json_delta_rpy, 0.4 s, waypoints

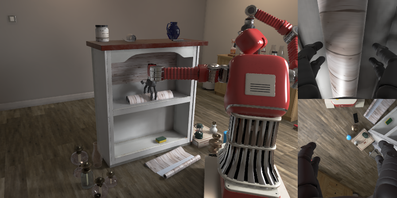R 470 28 917, 0 0 -100, 0 100 0, 126, tips 18 -74 147, 18 74 147, -18 74 147, -18 -74 147. L 433 716 491, 1 5 -100, 76 65 4, 103, tips 18 60 146, 18 -60 147, -18 -60 147, -18 60 147. Camera -1359 294 1082, 92 22 -32, 24 -97 1

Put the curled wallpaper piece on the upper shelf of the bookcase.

{"right": {"position": {"x": -0.1, "y": 0.0, "z": 0.1}}, "left": {"position": {"x": -18.0, "y": -16.3, "z": 46.2}, "rotation": {"roll": 7.7, "pitch": -9.2, "yaw": -1.1}, "grip": 0.83, "thumb": {"thumb_x": 0.0, "thumb_y": 0.2, "thumb_z": 0.0}, "index": {"index_x": 0.0, "index_y": -0.8, "index_z": -0.1}, "middle": {"middle_x": 0.0, "middle_y": -0.4, "middle_z": -0.1}, "ring": {"ring_x": 0.0, "ring_y": -0.1, "ring_z": -0.2}}}
